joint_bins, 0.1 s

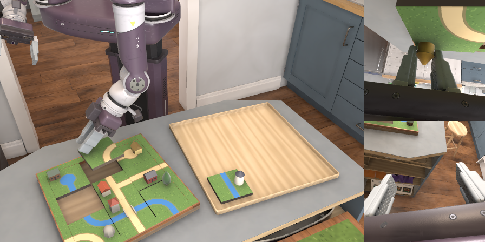R joints 55 16 58 131 -77 -63 122, 288 -178 210, 70 51 -50, 71 -56 43, 94. L joints 15 38 43 95 -66 -41 5, 465 161 102, 46 -49 -74, 73 68 1, 25. Torso joints 836. Base. Camera 993 633 688, -74 -28 -61, -35 94 0

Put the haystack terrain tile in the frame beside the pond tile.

128 128 128 128 128 128 128 255 128 133 127 124 124 128 128 0 128 128 128 128
